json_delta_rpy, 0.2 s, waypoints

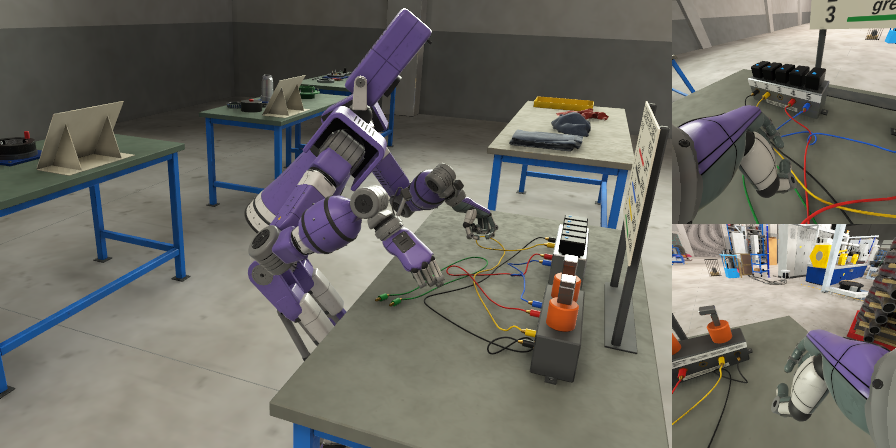R 314 -497 178, 43 26 -87, 51 -86 0, 10, tips 18 29 106, 18 65 108, 6 43 74, -10 40 66. L 471 -24 97, 20 -43 -88, -86 -52 5, 11, tips 17 -29 106, 18 -65 108, 6 -44 74, -10 -40 66. Base. Camera 250 -1674 739, -12 93 -35, 99 14 3

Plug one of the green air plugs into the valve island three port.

{"right": {"position": {"x": -0.1, "y": 0.0, "z": -0.1}, "thumb": {"thumb_x": 0.2, "thumb_y": -0.4, "thumb_z": 0.0}, "index": {"index_x": 0.0, "index_y": -0.2, "index_z": -0.1}, "middle": {"middle_x": 0.0, "middle_y": 0.1, "middle_z": 0.2}, "ring": {"ring_x": 0.0, "ring_y": 0.5, "ring_z": -0.5}}, "left": {"position": {"x": -41.3, "y": -31.7, "z": -2.0}, "rotation": {"roll": -0.2, "pitch": -0.2, "yaw": -10.0}, "thumb": {"thumb_x": 0.0, "thumb_y": 0.1, "thumb_z": 0.3}, "middle": {"middle_x": -0.7, "middle_y": -0.1, "middle_z": -0.5}, "ring": {"ring_x": 0.0, "ring_y": 0.0, "ring_z": -0.1}}}
